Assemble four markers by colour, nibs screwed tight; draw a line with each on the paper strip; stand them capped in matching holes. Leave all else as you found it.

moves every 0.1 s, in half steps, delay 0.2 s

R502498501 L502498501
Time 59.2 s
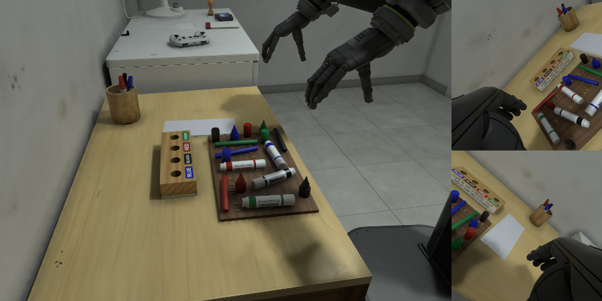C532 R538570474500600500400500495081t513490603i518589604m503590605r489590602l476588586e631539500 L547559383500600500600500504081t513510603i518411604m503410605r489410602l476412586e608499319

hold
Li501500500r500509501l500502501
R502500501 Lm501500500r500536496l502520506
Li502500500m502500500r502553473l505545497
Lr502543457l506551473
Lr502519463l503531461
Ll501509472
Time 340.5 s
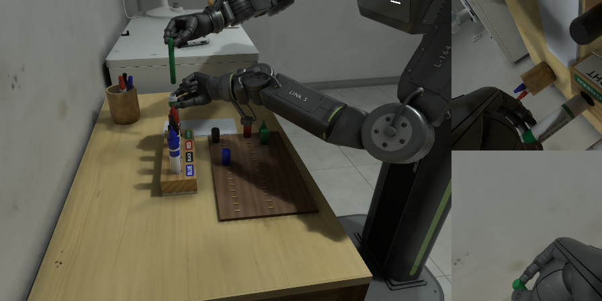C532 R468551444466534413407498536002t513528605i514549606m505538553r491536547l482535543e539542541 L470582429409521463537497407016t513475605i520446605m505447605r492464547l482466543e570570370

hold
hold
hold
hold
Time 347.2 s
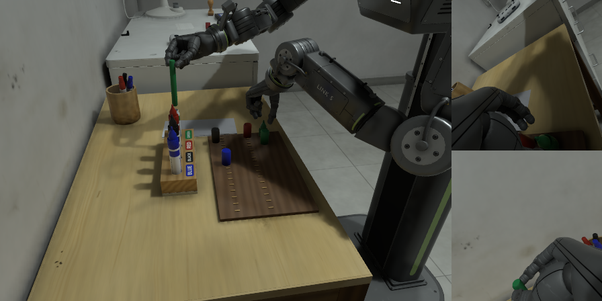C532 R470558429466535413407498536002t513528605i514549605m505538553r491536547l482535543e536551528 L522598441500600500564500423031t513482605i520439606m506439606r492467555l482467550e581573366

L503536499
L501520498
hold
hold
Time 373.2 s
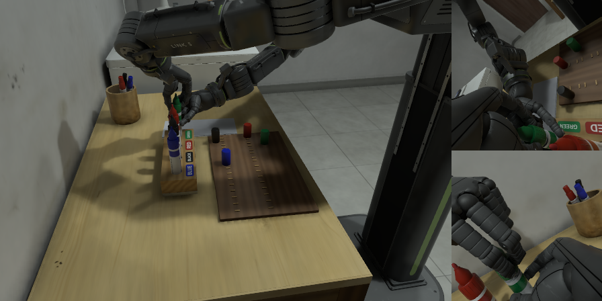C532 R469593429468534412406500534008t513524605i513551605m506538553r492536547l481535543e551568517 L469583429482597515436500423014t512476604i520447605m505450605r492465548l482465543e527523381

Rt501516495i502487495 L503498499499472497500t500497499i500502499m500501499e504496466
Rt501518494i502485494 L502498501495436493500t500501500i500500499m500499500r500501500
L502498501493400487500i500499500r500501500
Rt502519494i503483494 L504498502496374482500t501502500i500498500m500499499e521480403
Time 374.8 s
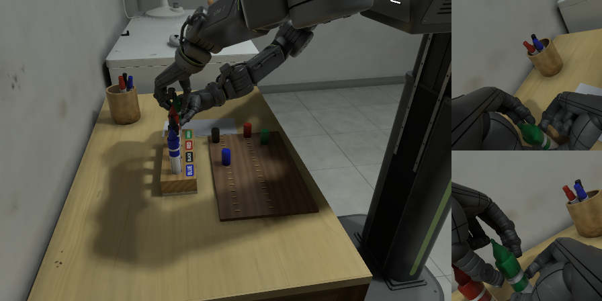C532 R469593429468534412406500534007t513525604i513552606m506538553r492536547l481535543e551567517 L469583429502600507599499484025t513479604i520442605m506442605r492466552l482467547e530513361

Lr500500502l500500501
Ll500500501
Ll500500501
Lr500500501l500500501
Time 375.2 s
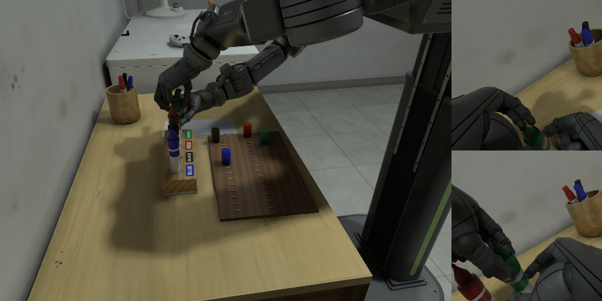C532 R469593429468534412406500534008t514525604i513552606m506538553r492536547l481535543e551567517 L469582429495599514597501525026t513480605i520442605m506442605r492466554l482467548e530519364

Lt500495500i500504500m500505500l500500501
L503498499498504499500
L503498499498510499500t500495500i500505500m500505500
L501498498498518499500t500501500i500505500m500505500
L500498500494542499500t500501500i500501500m500505500e500480487
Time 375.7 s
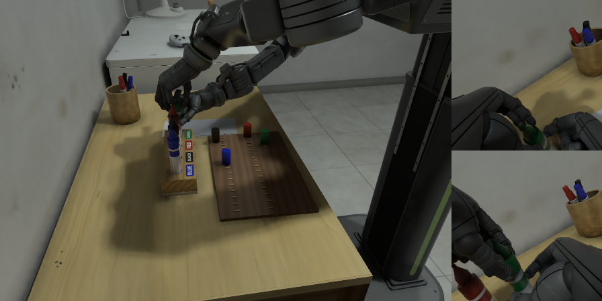C532 R469593429468534412406500534008t514525604i513552606m506538553r492536547l481535543e551567517 L469583429496599513597501525020t513477605i520444605m506445605r492466555l482467550e530519364

L501498503487580498500t500497499m500501499
L501498503484612501500t500490498i500502499m500501499r500500499
L504498502482630504500t500485496i499505498m500503498r500500497l501500498e501454480
L504498502485630508500t500485496i499507498m499506498
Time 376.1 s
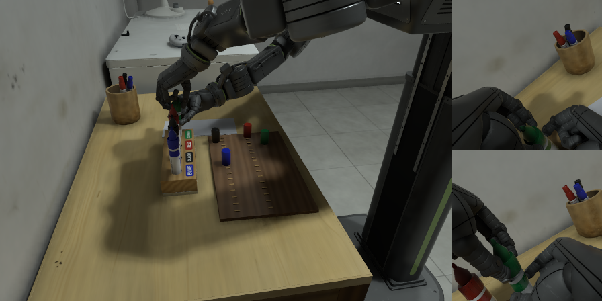C532 R469593429468534412406500534008t514525604i513552605m506538553r492536547l481535543e551567517 L469583429499599510600500502018t513478605i520447605m506449606r492466555l482467550e530516362

L502496501487620512500m499507497
L500496500490612515500t501488497i499508498r500500498l500500498
L502496501492614516500m500508497r500500498
L503498499494620517500t501488496m500507497r500500498l500500498
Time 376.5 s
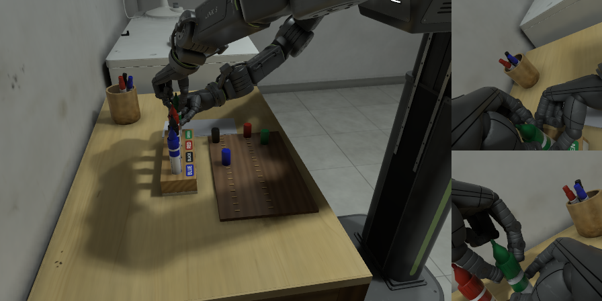C532 R469593429468534412406500534008t514525604i513552605m506538553r492536547l481535543e551567517 L470583429501600499575499434015t512474604i520446605m505447605r492467553l483467548e530509360

Rt500509498 L505498498497628519500
L507498499501634521500r500500498l500499498
L507498499505638521500
L505498498508638520500
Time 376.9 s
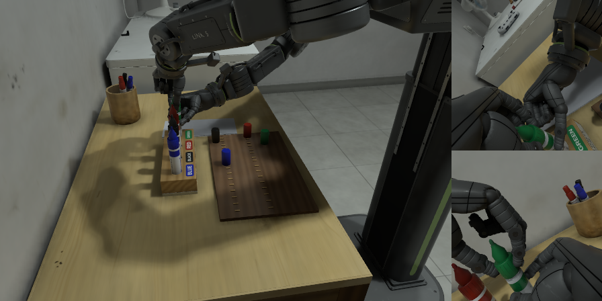C532 R469593429467534412406500534008t514525604i513552605m506538553r492536547l481535543e551567517 L469583428490599497517499402014t513475604i520447605m505448605r492467551l482467546e531518362

L505498498509606514500r500499498l500499498
Rt500511496i502488496 L506498501505562507500
Rt500512496i502487496
Rt499508497i501491497 L505496498499508502500
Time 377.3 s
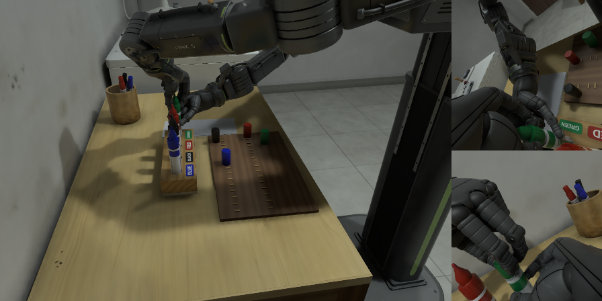C532 R469593429467534412406500534008t514525605i513552605m506538553r492536547l481535543e551567517 L469583429482598512445500417014t513474604i520447605m505448605r492466549l482466544e528523378

Lr499499500
hold
Rt501511497i502489496 L503498499499496502500t500492498i499505499m500504498r500499500
Rt500514497i502487496 L503496499498486499500t500498500i500501500m500501500r501500500
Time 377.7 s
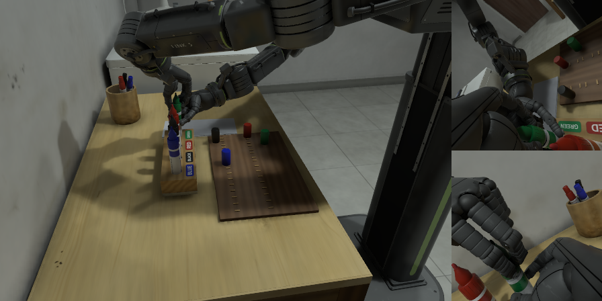C532 R469593429467534412406500534008t513524604i513552605m506538553r492536547l481535543e551567517 L469583429482597515436500424014t513474604i520447605m505448605r492466547l482465543e527523382

Rt501516496i503485495 L504498502497466496500t500501500i500499500m500499500r501501500e503496459
Rt501517495i503483494 L502498501494428490500t500501500i500499500m500499500r500501500
Rt500513496i502486495 L502498501494394486500t500502500i500498500m500498500
Rt500508498i501490497 L504498502496372482500t500503500i500498500e519478406
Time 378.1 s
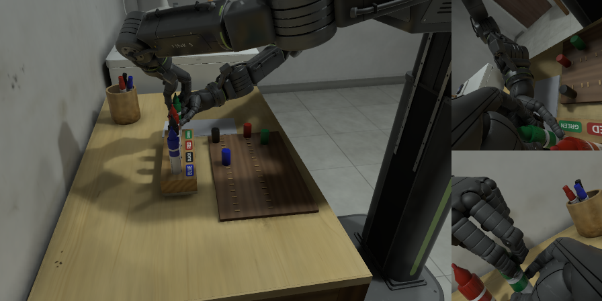C532 R469593429468534412406500534007t513525604i513552605m506538553r492536547l481535543e551567517 L469582429482597513442500419017t513476605i521446606m505447606r492465547l482465543e528523379

Rt500509497i501488496 L503496504502366483500t500503500i500496500m500497499
Rt500507498i501490497 L503496504506372483500e506442449
L503496504510378485500m500498500
L502498501512386486500t500501500i499500500m500499500r500500503l500501503e492436494
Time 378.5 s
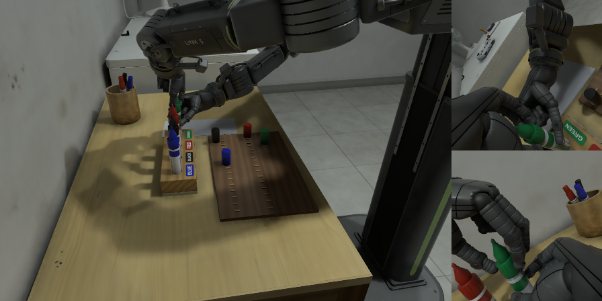C532 R469594429468534412406500534007t513525604i513552606m506538553r492536547l481535543e551567517 L469583429486599499494498400021t513478604i521443606m505444606r492466547l482465543e530519364

Rt501508498 L504498500514390487500r500501503e499470493
L503498499515390488500r500500505l500501505
L501496498518380491500l500500503
L499496497518370496500r500500503l500500502
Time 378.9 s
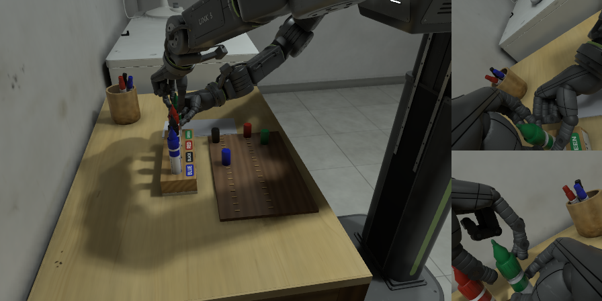C532 R469593429468534412406500534008t513525604i513552606m506538553r492536547l481535543e551567517 L469583429498600497567499425025t513479604i520441606m505442605r492466550l482466545e530509360

L499496497521364499500l500500501
L499496497519374503500r500500502l501501502e495544536
L501498498513414505500
hold
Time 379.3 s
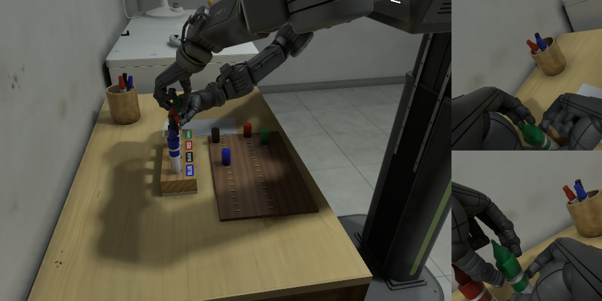C532 R469593429468534412406500534008t513525604i513552606m506538553r492536547l481535543e551567517 L470583429502600506598499478026t512480604i520441606m505442605r492466553l482466548e530515361

L503498499502484501500
L503498499
hold
Lt500499500i500502500m500501500
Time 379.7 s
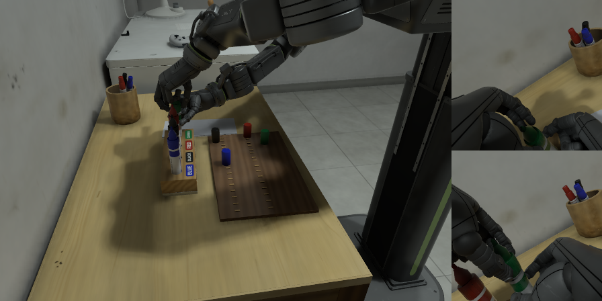C532 R469593429468534412406500534008t513525604i513552606m506538553r492536547l481535543e551567517 L469582429496599514597501525026t512480604i520441606m505442605r492466555l482467550e530518364

L502500501500502500500t500495500i500506500m500505500
L503500499500506500500i500506500m500505500
L503498499498512499500t501500500i500507500m500505500
L501498498496520500500t500501500i500507500m500505500
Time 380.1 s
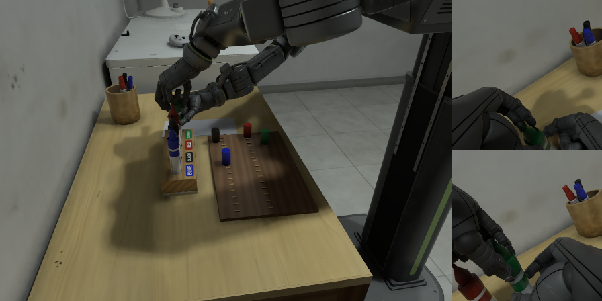C532 R469593429468534412406500534008t513525604i513552606m506538553r492536547l481535543e551567517 L469582429496599514597500525021t512478605i520445606m505444606r492466555l482467550e530518365

L500498500491550500500i500501500m500506500
L501500503487588500500i500500499m500506500e505472473
L504500502483618503500t500495499i499506498m500501499
L505500503482632504500t501490498i499509498m500503498r499500499l500500499
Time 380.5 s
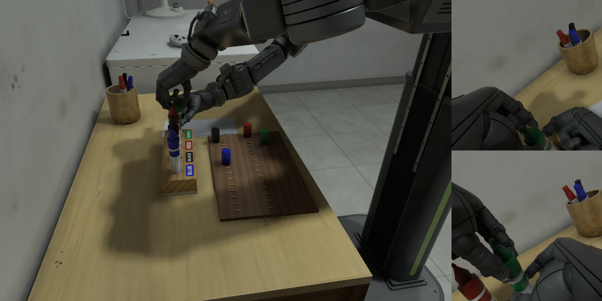C532 R469593429468534412406500534008t513525604i513552606m506538553r492536547l481535543e551567517 L469582429499599511600500507018t513479605i520448606m505450606r492466555l482467550e530518363

L505498503485630508500t501486496i498511497m500506496r500500497l500500498
L504498502487622512500i498512496m500508496
L504498502490614515500l501500498
L504498500492616516500r500500498l501500498
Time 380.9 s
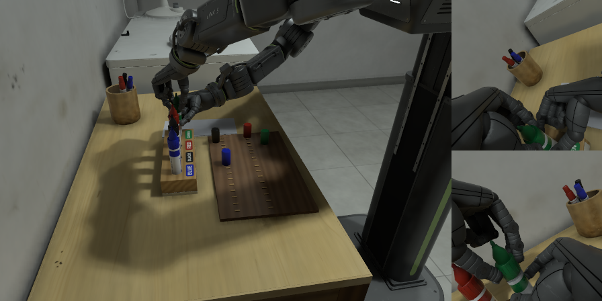C532 R469593429468534412406500534008t513524604i513551605m506538553r492536547l481535543e551567517 L469583429501600499578499438014t512476604i521448606m505449606r492466553l482467548e530511360

L505498498494622517500r500500498
Rt500511497 L505498498498630517500m500506498r499500498l500500498
Rt501513496i502489496 L505498498502636519500e490546569
Rt501515495i502487495 L505500498506638519500r500500498l500500498
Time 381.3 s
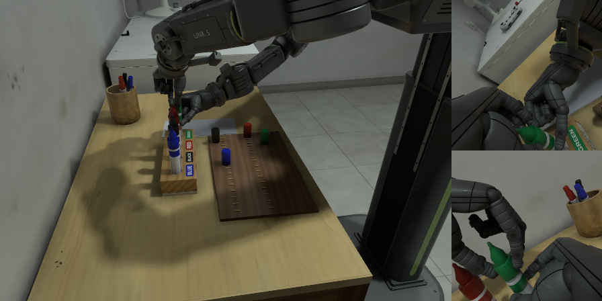C532 R469593429468534412406500534008t513524605i513551605m506538553r492536547l481535543e551567517 L469583429490599496521498402014t513477604i521449606m505451605r492466551l483467546e531516361

Rt501516495i502485495 L505500498509632518500
Rt501518494i503483493 L505498498507594513500
Rt501519493i503481492 L507498499505550507500
L505498498501518503500r500499499l500499499
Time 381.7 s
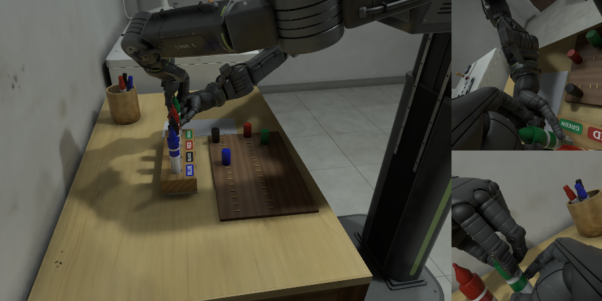C532 R469593429467534412406500534007t513525604i513551606m506538553r492536547l481535543e551567517 L469583429482598511447500415014t513477604i521449606m506450606r492467549l482467544e528523374

hold
hold
hold
L503498499498488499500t501493498i498505498m500503498
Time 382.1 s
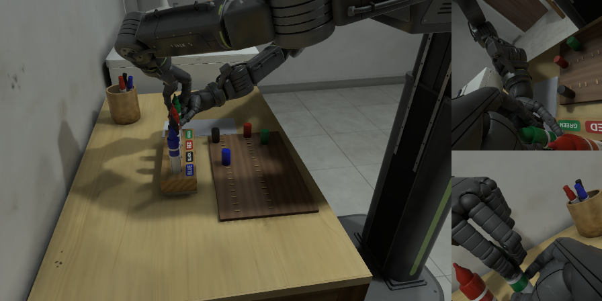C532 R469593429468534412406500534007t513525604i513551605m506538553r492536547l481535543e551567517 L469583429482597515436500423014t513477604i521449606m506450606r492466548l482466543e527523381

L503498499497472496500t500499500i500501500m500501500
L503498499495436493500t500501500i500499500m500499500e512498428
L502498501493400487500t500502500i500499500m500499500
L504498502496374482500t500502500i500498500m500498499e519478402
